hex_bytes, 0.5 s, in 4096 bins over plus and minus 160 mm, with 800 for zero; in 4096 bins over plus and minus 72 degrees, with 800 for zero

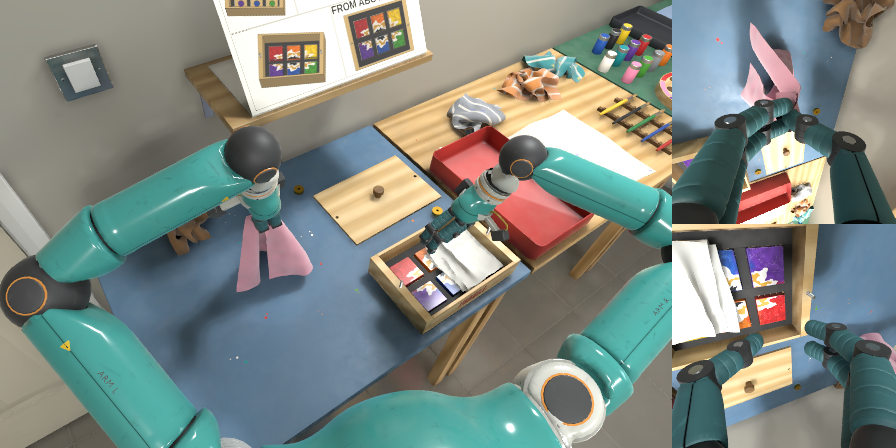R 228 703 529, -38 93 -2, -77 -33 -54, 40, tips 0 -29 145, 12 28 147, -12 28 146. L -110 615 511, -8 93 35, -47 -34 81, 0, tips 0 7 144, 12 0 146, -12 -2 145. Base. Camera 862, 3 78 63, 100 -3 0

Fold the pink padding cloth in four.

7C38C98577577BD613AEE8008008008008008008008008008007F86D37EB7EC880FED800800800800800800800800800800800800
